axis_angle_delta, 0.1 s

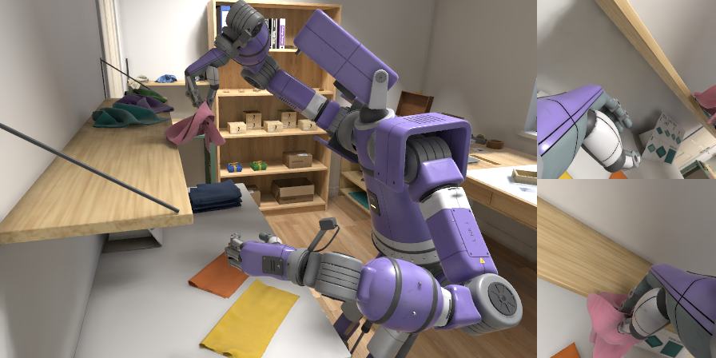R 508 -62 1313, 0 0 -100, 98 -18 0, 0, tips 12 35 125, 22 49 125, 1 51 126, -13 48 122. L 448 201 1080, 0 -98 -17, -100 0 -1, 38, tips 15 -20 124, 21 -73 125, 4 -73 125, -13 -74 122. Base. Camera 604 884 1460, -26 -91 -33, -96 27 2

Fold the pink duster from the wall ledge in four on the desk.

right position: 0.0 0.0 0.0; rotation: -0.09 0.73 0.68 0.1; gripper: 0.0; thumb: 0.8 3.9 -1.9; index: -0.4 -2.2 -1.2; middle: 0.3 -1.2 -0.6; ring: 0.0 0.0 0.0
left position: 0.0 0.0 0.0; rotation: 0.98 0.10 -0.16 0.1; thumb: 0.0 0.0 0.0; index: 0.0 0.0 0.0; middle: 0.0 0.0 0.0
base: -0.1 0.0 0.0
